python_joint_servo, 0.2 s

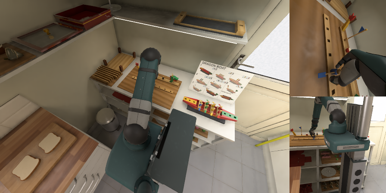R joints 77 56 93 -1 -30, 190 -594 868, -30 -5 -95, 59 -80 -14, 18, tips 15 24 124, 15 70 125, 7 44 74. Torso joints 730. Base. Head -65 55. Camera -29 107 1671, 24 -52 -82, -91 -42 0
arm.servo_j([1.350, 0.976, 1.629, -0.021, -0.523])
arm.gripper.move(0.018)
arm.move_thumb(0.015, 0.024, 0.124)
arm.move_index(0.015, 0.070, 0.125)
arm.move_middle(0.007, 0.044, 0.074)
torso.move(0.730)
base.move(0.000, 0.000, 0.000)
head.move(-1.134, 0.961)

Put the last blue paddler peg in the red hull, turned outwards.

arm.gripper.move(0.010)
arm.move_thumb(0.015, 0.030, 0.124)
arm.move_index(0.015, 0.066, 0.125)
